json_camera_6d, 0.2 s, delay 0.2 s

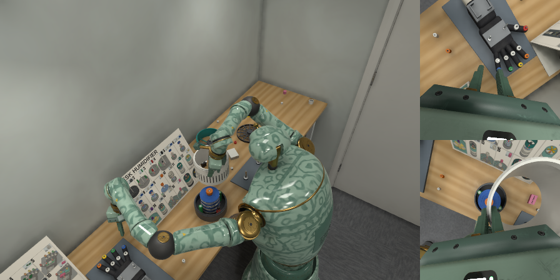R 1 142 1281, -21 70 69, 1 -70 71, 8. L -338 376 1206, 8 91 41, -100 9 -2, 28. Base. Camera 1251, -6 -72 -69
{"right": {"position": [0.001, 0.142, 1.281], "rotation": [-0.979, -0.150, -0.141, 0.005, -0.702, 0.712], "gripper": 0.008}, "left": {"position": [-0.338, 0.376, 1.206], "rotation": [0.059, 0.402, -0.914, -0.995, 0.094, -0.023], "gripper": 0.028}, "base": [0.000, 0.000, 0.000]}

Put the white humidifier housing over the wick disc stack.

{"right": {"position": [-0.004, 0.203, 1.229], "rotation": [-0.968, -0.059, -0.245, -0.140, -0.683, 0.717], "gripper": 0.000}, "left": {"position": [-0.338, 0.376, 1.206], "rotation": [0.059, 0.403, -0.913, -0.995, 0.094, -0.023], "gripper": 0.028}, "base": [0.000, 0.000, 0.000]}
